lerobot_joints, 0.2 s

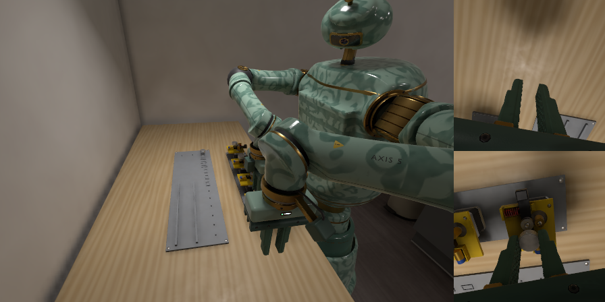R joints 107 -9 -104 90 -109 89 -113, 377 119 85, 0 0 -100, -8 100 0, 23. L joints 125 73 -115 115 128 -103 -17, 429 366 147, 0 -1 -100, 100 0 0, 18. Torso joints 282. Base. Camera 567 620 495, -16 -87 -47, -99 17 1
{"right_j1.pos": 107.0, "right_j2.pos": -9.5, "right_j3.pos": -104.3, "right_j4.pos": 89.7, "right_j5.pos": -108.7, "right_j6.pos": 88.6, "right_j7.pos": -113.1, "right_grip.pos": 21, "left_j1.pos": 124.7, "left_j2.pos": 72.9, "left_j3.pos": -115.2, "left_j4.pos": 115.4, "left_j5.pos": 128.5, "left_j6.pos": -103.4, "left_j7.pos": -16.8, "left_grip.pos": 17, "t1.pos": 282.4, "forward.pos": 0.0, "left.pos": 0.0, "turn_left.pos": 0.0}

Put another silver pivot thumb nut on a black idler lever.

{"right_j1.pos": 105.2, "right_j2.pos": -9.2, "right_j3.pos": -102.8, "right_j4.pos": 89.2, "right_j5.pos": -111.0, "right_j6.pos": 91.2, "right_j7.pos": -83.9, "right_grip.pos": 12, "left_j1.pos": 124.7, "left_j2.pos": 72.9, "left_j3.pos": -115.2, "left_j4.pos": 115.4, "left_j5.pos": 128.5, "left_j6.pos": -103.3, "left_j7.pos": -16.9, "left_grip.pos": 17, "t1.pos": 282.4, "forward.pos": -0.1, "left.pos": 0.0, "turn_left.pos": 0.0}
